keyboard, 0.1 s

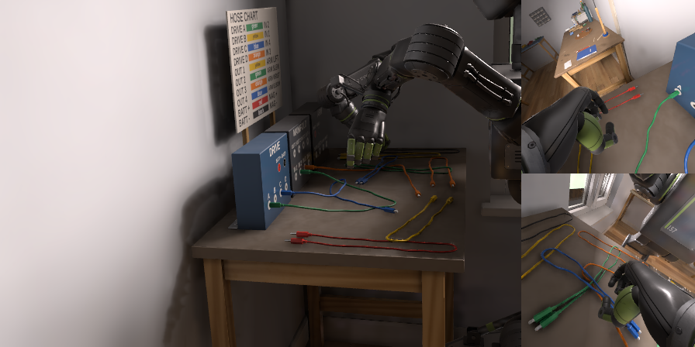R 295 445 1807, 5 98 19, 98 0 -22, 10, tips 17 29 106, 18 64 107, 6 43 73, -10 40 65, -21 39 59. L 180 367 1380, -23 97 7, 30 0 95, 9, tips 18 -30 107, 18 -64 108, 7 -43 74, -10 -40 66, -21 -39 59. Base. Camera 504, -2 26 97, 100 7 0

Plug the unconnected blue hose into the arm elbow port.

R> a9 f3 s20 e4 z4
